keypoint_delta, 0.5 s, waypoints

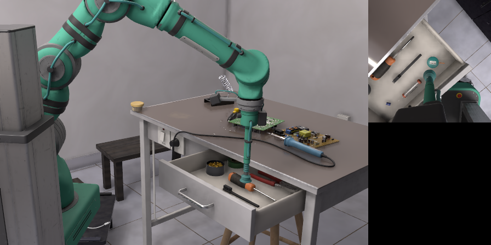R 171 506 1048, 0 100 0, 6 0 -100, 40. Camera 604, 0 31 95, 100 -1 0

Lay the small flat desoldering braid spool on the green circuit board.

R513573489
